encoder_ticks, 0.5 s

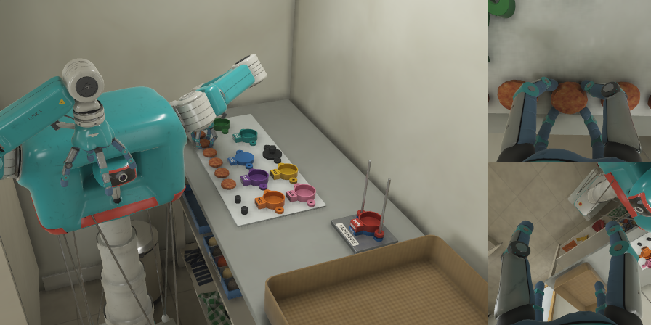R joints 112 40 -52 91 120 -115 -2, 345 -78 1313, 0 0 -100, 0 100 0, 126, tips 0 -73 123, 72 0 123, 0 72 123, -72 0 123. L joints 111 136 98 92 -95 -56 13, -351 465 882, 0 0 -100, 79 62 0, 50, tips 0 31 124, 32 0 124, 0 -32 124, -32 0 124. Torso joints 497. Base. Camera 1299 -241 1925, -74 40 -54, 47 88 0
3323,2501,1459,3089,3410,735,2027,126,0,-73,123,72,0,123,0,72,123,-72,0,123,3315,3597,3161,3095,965,1412,2191,50,0,31,124,32,0,124,0,-32,124,-32,0,124,497,0,0,2048

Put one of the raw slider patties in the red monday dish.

3323,2501,1459,3089,3410,735,2027,126,0,-73,123,72,0,123,0,72,123,-72,0,123,3315,3597,3161,3095,965,1412,2191,34,0,26,122,23,0,121,0,-24,121,-23,0,121,497,0,0,2048
